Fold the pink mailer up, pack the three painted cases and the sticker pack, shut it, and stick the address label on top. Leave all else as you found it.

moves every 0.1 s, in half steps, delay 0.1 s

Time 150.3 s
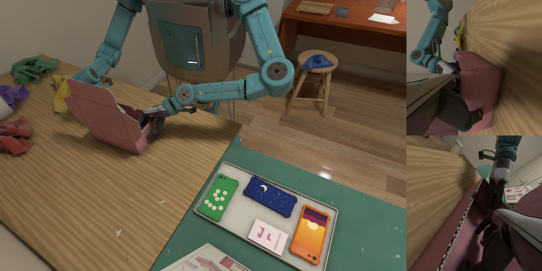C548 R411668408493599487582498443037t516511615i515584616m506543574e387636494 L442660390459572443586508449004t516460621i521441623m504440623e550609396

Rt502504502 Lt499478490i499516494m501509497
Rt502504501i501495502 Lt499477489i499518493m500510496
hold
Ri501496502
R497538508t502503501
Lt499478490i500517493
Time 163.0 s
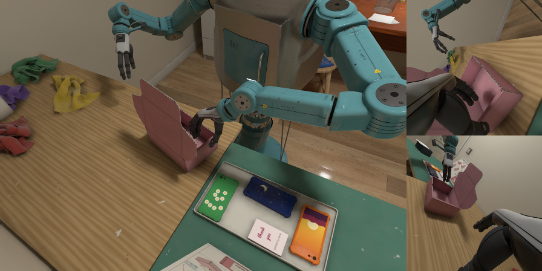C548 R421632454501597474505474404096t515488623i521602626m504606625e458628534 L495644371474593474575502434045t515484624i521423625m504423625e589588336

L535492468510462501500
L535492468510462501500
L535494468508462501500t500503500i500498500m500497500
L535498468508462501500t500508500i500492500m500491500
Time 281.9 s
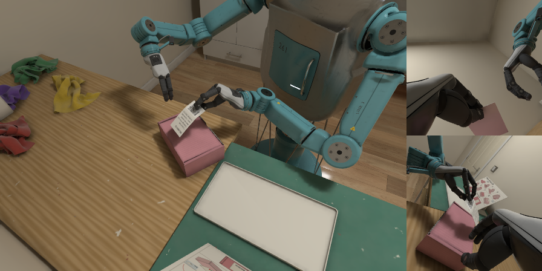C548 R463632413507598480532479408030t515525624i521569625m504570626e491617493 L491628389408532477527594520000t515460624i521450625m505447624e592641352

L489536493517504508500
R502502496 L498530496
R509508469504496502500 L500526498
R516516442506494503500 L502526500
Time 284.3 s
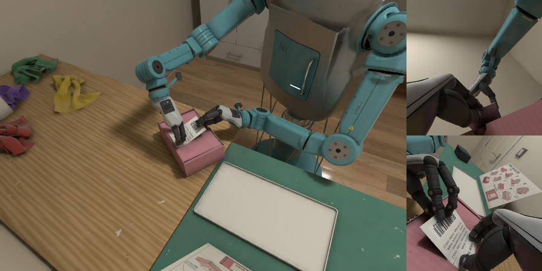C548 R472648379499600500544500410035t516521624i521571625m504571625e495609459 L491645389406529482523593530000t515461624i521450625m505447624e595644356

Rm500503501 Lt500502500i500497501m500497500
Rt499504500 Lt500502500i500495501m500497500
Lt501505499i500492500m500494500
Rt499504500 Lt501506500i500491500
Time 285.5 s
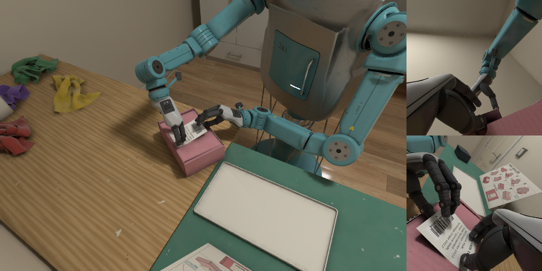C548 R472648379499600500544500410033t515524624i521572625m504571625e495609459 L492645390406529482523593530018t514472625i521439626m505439625e595644356

L530494517t503496499
Rt498500500 L534492512500502498500t503495499
Rt498499500i499501500 L536486500497506494500
Rt498498500 L544472475494514485500t503495499e543472435
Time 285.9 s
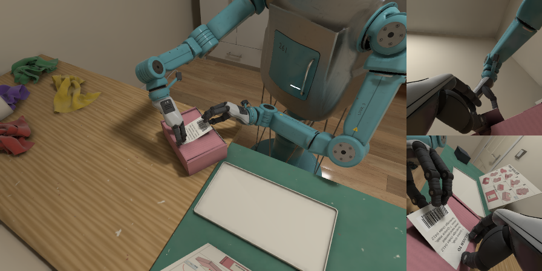C548 R472648379500600499544499410029t515526624i522569626m504572626e495610459 L498644392406530483524593529016t515470624i522439626m505439625e599645355

Rt500497500i499502500 L551460452491520477500t502500499i500497499m500496500e558450405
Rt500496501 L551460436489522475500t501509500i500491500m500491501e563432394
Rt501496501i500501500 L544468429489522475500t500518500i500486500m500486500e563416398
Rt501496501 L538474423489522475500t499522499i500485500m500485500e564402406
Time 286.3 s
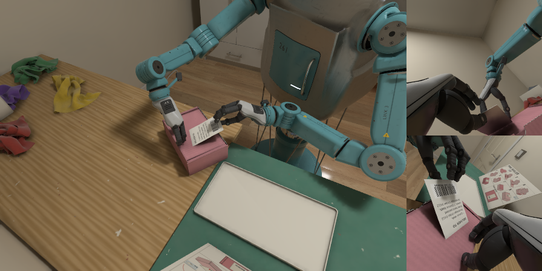C548 R472648379500600499544499410031t514525624i521571625m504571625e496610459 L509637382411544493543589518024t517473624i522433625m505433626e610635338

Rt501495501 L535478420491522475500t499519499e565390418
Rt501494501 L535480418491522475500t499514499e569384434
L535480418489520475500t499508500e569384452
Rt501493501i501500500 L535480418489520475500t499503500
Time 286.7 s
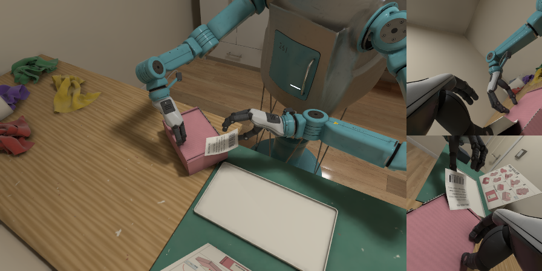C548 R472648379500600499544499410031t515525624i521571625m504571625e496610459 L518632365420560503560580503059t516494623i522421625m505420625e624612320

L532480424491520477500t499499500
Rt501492501 L519488452496514484500t499496501
Lt499495501
Rt501492501 L498502498t499494501
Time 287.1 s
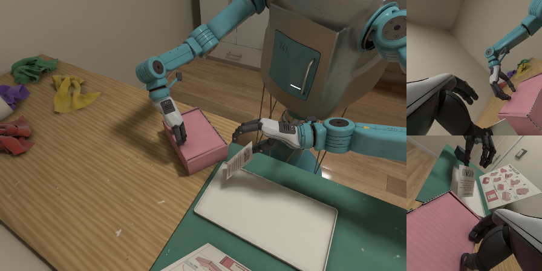C548 R472648379499600499544499410032t515524624i522571626m504571625e496609459 L524629352430571509570571491058t515494624i522421625m505420625e637593316

Lt500494500
Lt500495500
Rm499504501 Lt500496500
Rt501493501
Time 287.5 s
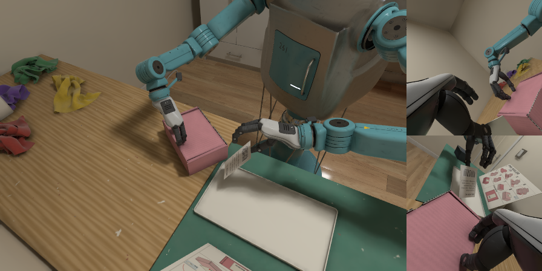C548 R472648379499600499544499410034t515523624i522571626m504571625e496609459 L524629353430571509570571492052t515488624i522421625m505420625e637593316

L496504498
Ri499500500 Lt500499500
hold
Rt500493501
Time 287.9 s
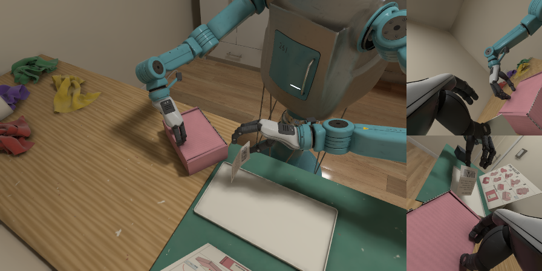C548 R472648379499600499544500410034t516522624i521571625m504572625e496609459 L523630352430571509570571491050t515486624i522421625m505420625e637593316

Lt501500500
hold
hold
Lt500501500
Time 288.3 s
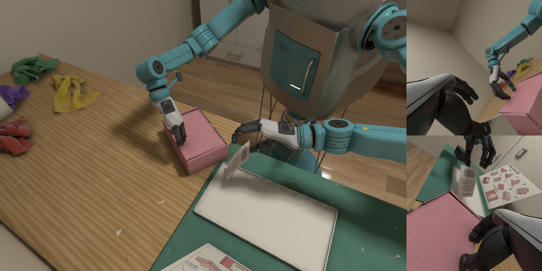C548 R472648379499600499544500410034t516522624i521571625m504572625e496609459 L523630352430571509570571492050t515486624i522421625m505420625e637593316

Lt500501501
hold
Rm500503502 Lt500501500
Ri501500500
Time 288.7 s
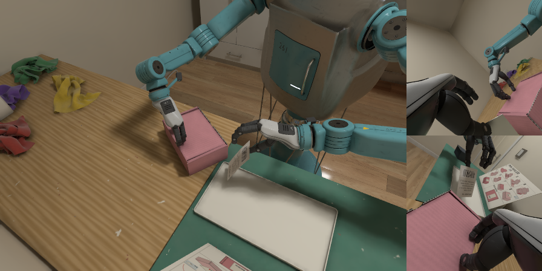C548 R472648379499600499544500410034t516522624i521571625m504572625e496609459 L523630352430571509570571492051t515487625i522421625m505420625e637593316

Rt499493501
hold
Rm500503501
Ri499500500
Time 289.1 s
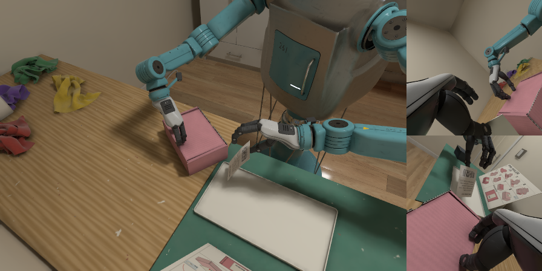C548 R472648379499600499544499410035t516521625i522571625m504571626e496609459 L523630352430571509570571492052t515487624i522421625m505420625e637593316

hold
Rt499495500
hold
Rt498495500
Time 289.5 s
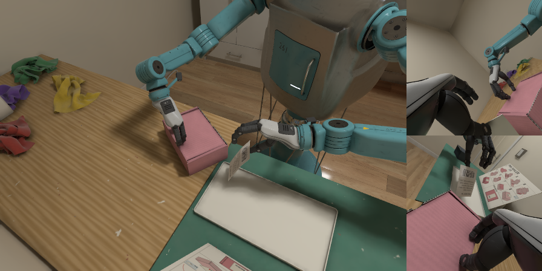C548 R472648379499600499544500410035t516521625i521571625m504572625e496609459 L523630352430571509570571492052t515487624i522421625m505420625e637593316

Rm501502501
R495496513502502498500t499499500i500499500m501500500 L498488500500496504500i500505500m500505500
R491464525498502496500t500505499i500496499m500498499 L496466502503492510500
R481444546491504495500t501511499i500494499m500496499 L493452509506490513500i500505500m500505500
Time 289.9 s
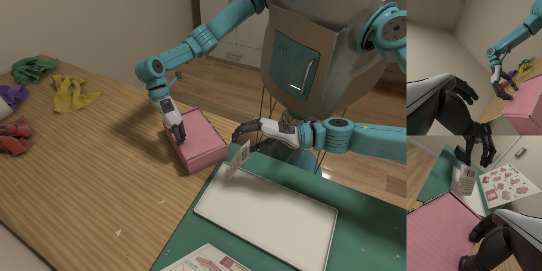C548 R472647380500600500543500410038t515519624i521571625m505572626e495610460 L523628352428569508569572493049t515487624i522423625m505423625e637593316

R470450576487508493500t501512498i500494499m500496499 L490456517506488513500i500505500m500505500
R464464593483510492500t500499501i500501501m500499501 L481470528506488513500i500505500m500505500
R460470597481510492500t499496501 L472484539506488515500i500505500m500505500
R468476574487508493500 L469492548506488515500i500505500m500505500e440560507
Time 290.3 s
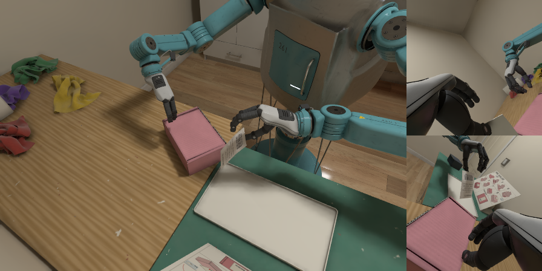C548 R466637396504599488538488408025t516527624i521567625m505569625e491613474 L519619357421561504561579502043t515487624i521429625m505429625e634596316

R486488536 L467494548506486515500i500505500m500505500e433564511
R497498508500500498500 L467496548506486515500i500505500m500505500e434568519
R500502500 L469504548506488515500i500505500m500505500e437572529
L471512549506488515500i500505500m500505500
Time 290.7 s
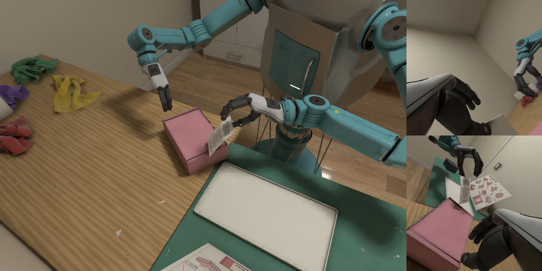C548 R463634403506599484535483408030t515524624i521569626m504569626e491615483 L512618367414552499551585511037t515487624i521435625m505435625e620610318

L470514552506488515500i500505500m500505500
L470514552506488513500i500505500m499505500
L471514549506488513500i500505500m499505500
L471516549508488515500i500505500m500505500e450554560
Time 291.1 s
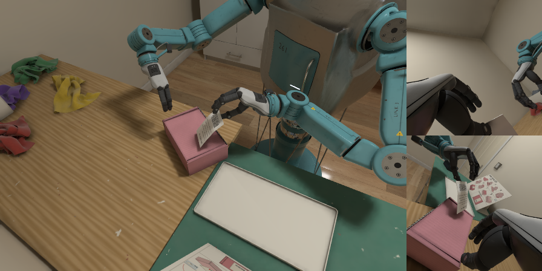C548 R463634403506599484535483408030t515524624i521569626m504569626e491615483 L506620378410542493540589519031t515487624i521441626m504441625e608625328

L470516552508488515500i500506500m500505500
L470514552506488515500i500506500m500505500
L471514551506488513500t500494500i499502500m500501500
L478510539505492511500t500490499i499502498m500500499
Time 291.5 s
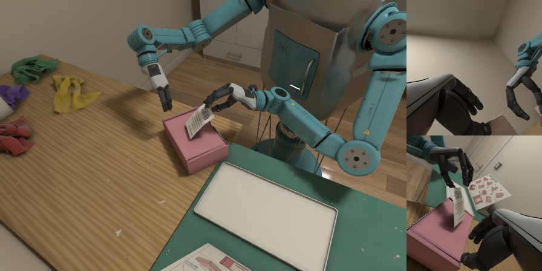C548 R463634403506599484535483408030t515524624i521569626m504569626e491615483 L499623389406532486528592527025t515487624i522448626m504447626e598637342

L488504517503496506500t500487499i499503498m500501499
L498502504t500489499i500504498m500502499
Lt500490499i500504499m500504499
Lt500492499i500506499m500505499
